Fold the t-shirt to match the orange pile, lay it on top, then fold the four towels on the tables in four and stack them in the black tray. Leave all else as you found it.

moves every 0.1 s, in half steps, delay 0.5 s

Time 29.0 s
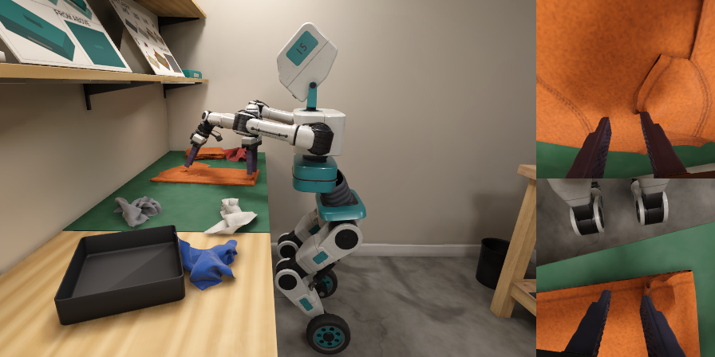C517 R483599588500600500463500407039e483532662 L401598611455589503493500400039e477537549

R479480594502494501500 L544484495500504491500
R477480595502494501500 L548486492498504492500
R474482591502494501500 L551488492498504492500
R470486582503494504500 L552488493499504490500
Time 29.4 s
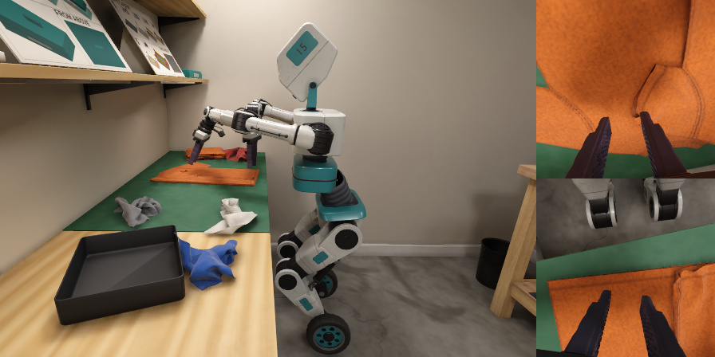C517 R481595602498600501468500405039e488531674 L407595610460591503490499400039e476535546

R465490570503492504500 L552488493499502490500
R462494556503492502500 L554490494498504492500
R456498546502494501500 L555492492498504492500
R448502540501494503500e509500508 L555496492500504491500
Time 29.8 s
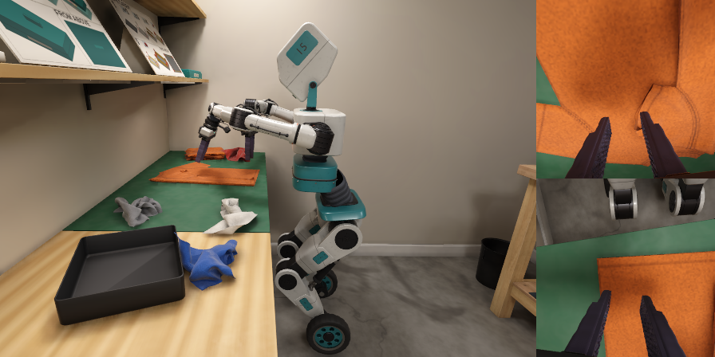C517 R477590623497600501473500404039e499531691 L417591609465594504488499401039e475531540

R437504538502494505500 L556498495500504491500
R426504534502494505500 L558500498498504492500
R419506535501494503500 L561504506498506492500
R412508534501494503500 L566508517498508492500
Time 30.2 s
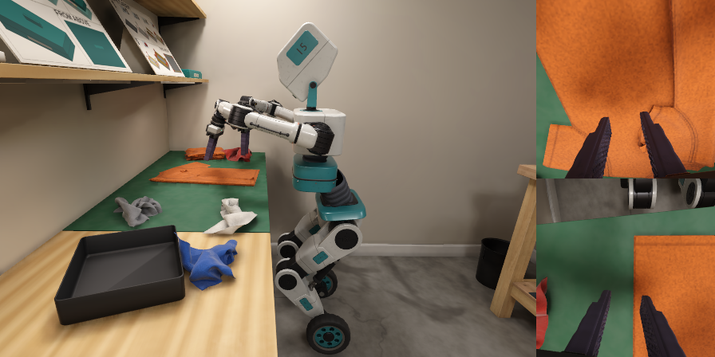C517 R470588636495600501478500403039e508534700 L427589608470595504485499401039e474528535

R411508533502494505500 L573510525499508493500
R410508530502494505500 L575512533498506495500
R412508526502494505500 L577514539498506495500
R415510521502494505500 L576516540498508492500
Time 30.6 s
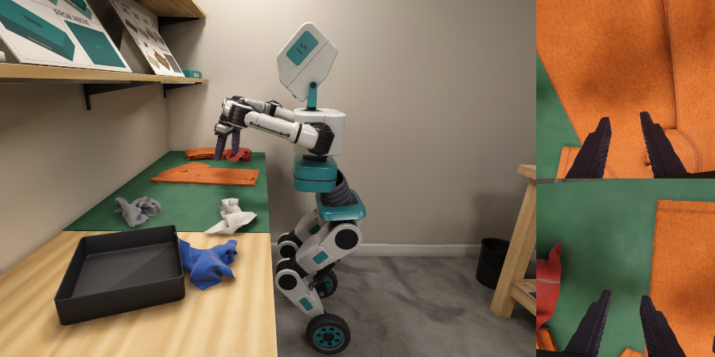C517 R457589644493600501482500402039e508535701 L439588606476597504482500402039e474526531

R424510517502494505500 L572518540498508492500
R433510513500494504500 L565518539499508493500
R440512510500496504500 L558516535498508495500
R447512505502498505500 L546516528500506496500
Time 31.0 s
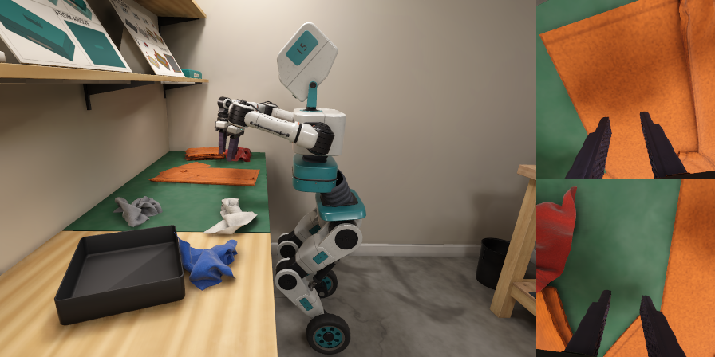C517 R435591652492600501487500401039e502536696 L457591613481598504477500403039e474526534

R452514503 L537516523500504496500
R457516503502500505500 L532516520499504497500
R461520504 L530518519500504500500
R464520503500500504500 L527520517500504500500
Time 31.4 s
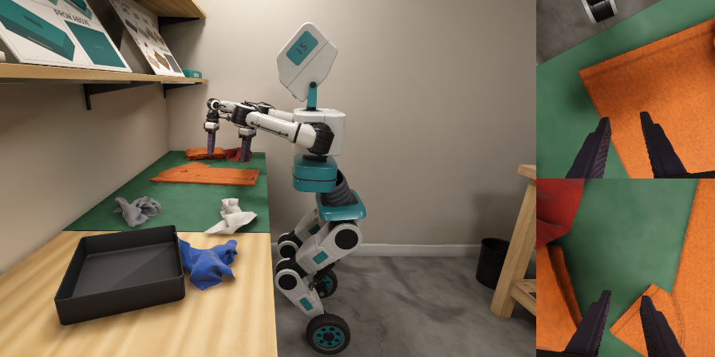C517 R421593656490599501492500400039e495537688 L471594620485599504471500404039e476528542

R467522502 L522520514501504498500
R469522501501500503500 L518518512501504498500
R477518501501500503500 L513516510
L506508506500502500500
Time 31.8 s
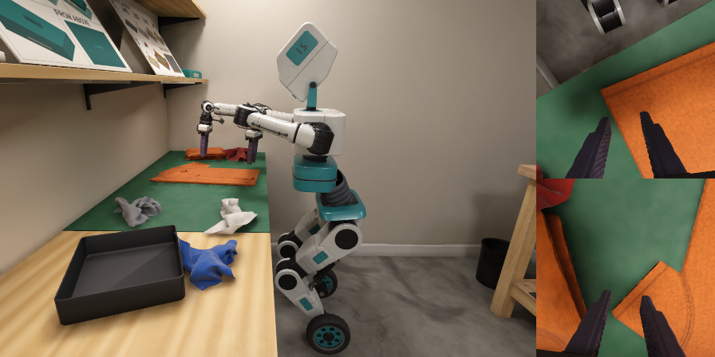C517 R411596657487599501493501400039e490539680 L480598626488599504468500405039e478529549

R497502501
hold
hold
R499510502 L499508497
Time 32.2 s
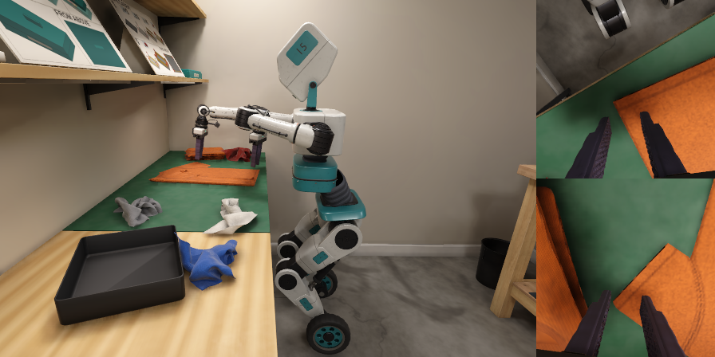C517 R403601657485599501493500400039e486541673 L485602629489599504465500407039e479531552

R498520503499500502500 L499516497
R497526505 L501520498
R497522505 L501518498
R498512503 L501510498
hold
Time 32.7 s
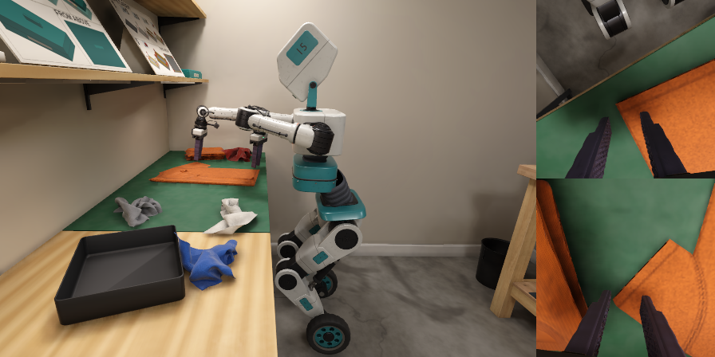C517 R402602658485599502493500400039e486541672 L486603630489599504464500407039e479532553

hold
hold
R500502500 L500504500
R500504500 L499506502
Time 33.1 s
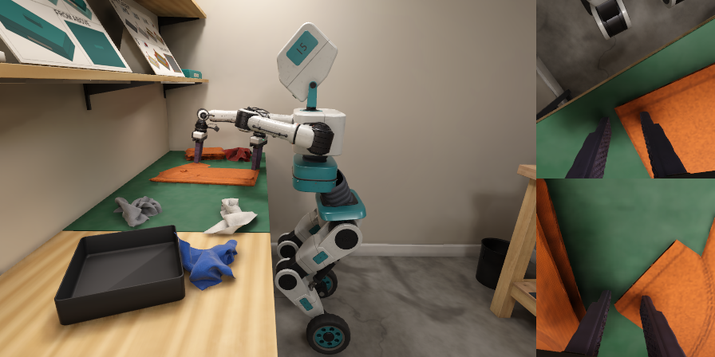C517 R402606658484599501493500400039e486544673 L486606629489599504464500407039e479534553

R500506500 L499506502
L500506500
L497508501
R500504500500500500492 L498508499500500500491
R499506497 L497506496
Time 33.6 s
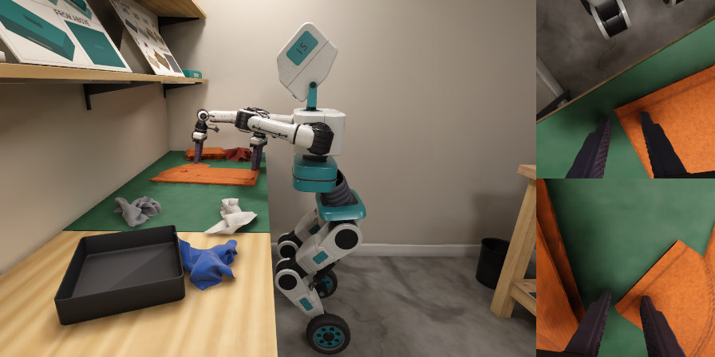C517 R402607659484599501493500400039e486544673 L486607629489599504464500407039e479534553

R498506492500500500483 L495506493500500500483
R498504492 L494506490
R499506493501500498490 L496506491503500499484
R500506488 L496506491
R499506490502500501494 L498506492501500498493
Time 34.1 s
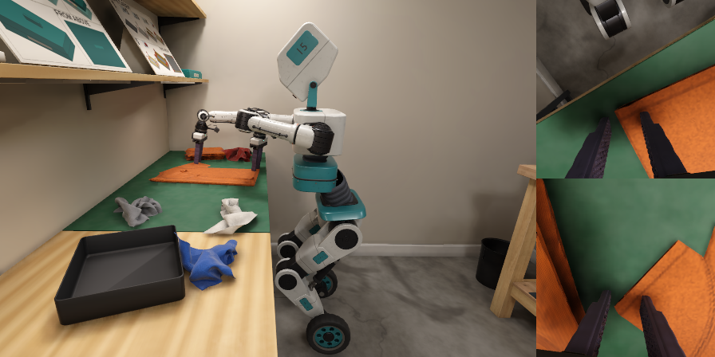C517 R402608659484599501493500400039e486544673 L486608629489599504464500407039e479534553

R498506487500500500494 L495508488500500500493
R499506490 L496508491
R499506490
hold
